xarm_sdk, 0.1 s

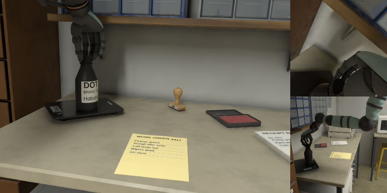R 465 279 1080, 1 0 -100, 82 57 1, 29, tips 16 26 123, 22 68 124, 5 72 124, -12 62 121, -32 64 109. Base. Camera 45 -416 1170, 68 69 -25, 72 -69 4
arm.set_servo_cartesian([465.3, 279.3, 1080.0, 179.6, 0.5, 125.1])
arm.set_gripper_position(257)
arm.move_thumb(16.2, 26.0, 123.4)
arm.move_index(22.4, 67.9, 124.5)
arm.move_middle(5.0, 72.2, 124.5)
arm.move_ring(-12.1, 62.1, 120.9)
arm.move_little(-31.7, 64.5, 109.5)
base.move(0.0, 0.0, 0.0)

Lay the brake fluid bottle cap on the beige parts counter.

arm.set_servo_cartesian([455.4, 272.5, 1060.0, 181.4, -0.2, 134.9])
arm.set_gripper_position(125)
arm.move_thumb(19.5, 64.3, 106.9)
arm.move_index(20.3, 47.0, 117.7)
arm.move_middle(5.0, 57.5, 120.8)
arm.move_ring(-12.2, 59.0, 120.1)
arm.move_little(-32.1, 64.3, 109.5)
base.move(0.0, 0.1, 0.0)
